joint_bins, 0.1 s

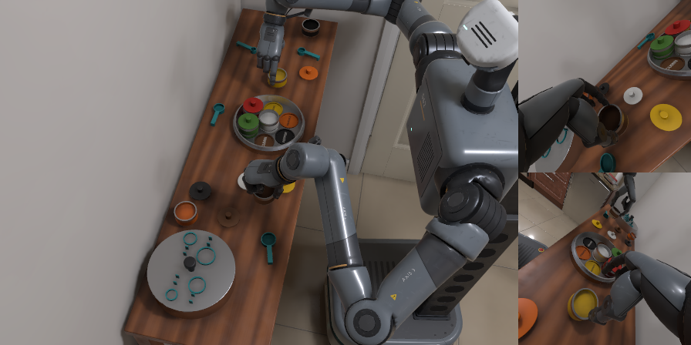R joints 1 73 10 107 108 -85 -59, 464 -392 80, 1 0 -100, 26 97 1, 50, tips 17 1 123, 28 91 125, 6 43 75, -13 40 67. L joints 42 46 -48 133 36 -89 56, 491 40 104, 0 1 -100, -93 35 1, 35, tips 16 -10 123, 26 -77 125, 6 -45 64, -13 -42 57. Torso joints 646. Base. Camera 492 737 1209, 1 -56 -83, -100 -1 0

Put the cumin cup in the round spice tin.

134 128 124 120 131 116 111 133 128 128 128 128 128 128 128 128 128 128 128 128 138 112 119 119 120 116 143 52 128 128 128 128 128 128 128 128 128 128 128 128 128 128 128 128
